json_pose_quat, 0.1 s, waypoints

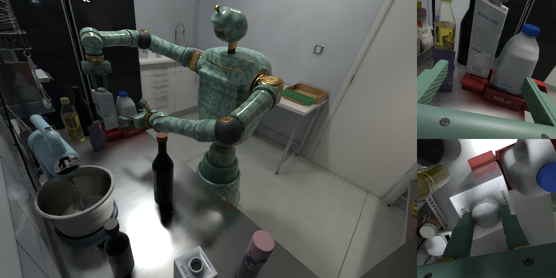R 565 -356 291, 1 -1 -100, -100 5 -1, 35. L 508 -155 219, 25 -95 -20, -97 -26 1, 96. Base. Camera 790 642 655, -59 -59 -56, -75 65 11
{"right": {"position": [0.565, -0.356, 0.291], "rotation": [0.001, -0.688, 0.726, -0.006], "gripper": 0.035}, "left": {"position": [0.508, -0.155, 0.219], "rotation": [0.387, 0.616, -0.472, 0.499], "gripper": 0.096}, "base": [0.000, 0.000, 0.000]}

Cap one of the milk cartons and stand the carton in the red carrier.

{"right": {"position": [0.559, -0.353, 0.283], "rotation": [0.001, -0.684, 0.729, -0.006], "gripper": 0.025}, "left": {"rotation": [0.382, 0.617, -0.470, 0.502]}}
